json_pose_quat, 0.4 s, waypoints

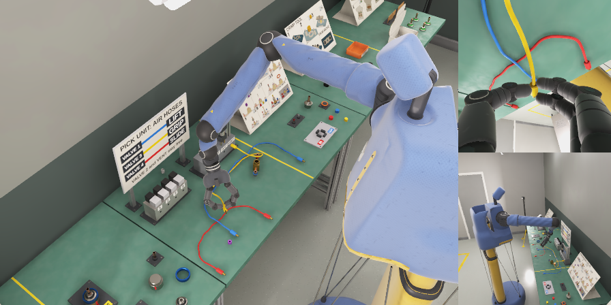R 635 -125 93, -34 33 -88, -89 -42 18, 7, tips 0 -17 159, 15 12 160, -15 13 160. Camera 312 1094 1699, 17 -68 -71, -97 -24 0
{"arm": {"position": [0.635, -0.125, 0.093], "rotation": [0.045, -0.809, 0.535, 0.239], "gripper": 0.007, "thumb": [0.000, -0.017, 0.159], "index": [0.015, 0.012, 0.160], "middle": [-0.015, 0.013, 0.160]}}

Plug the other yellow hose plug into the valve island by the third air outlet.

{"arm": {"position": [0.664, -0.114, 0.111], "rotation": [0.099, -0.651, 0.719, 0.222], "gripper": 0.000, "thumb": [0.000, 0.002, 0.146], "index": [0.015, -0.002, 0.152], "middle": [-0.015, -0.003, 0.151]}}
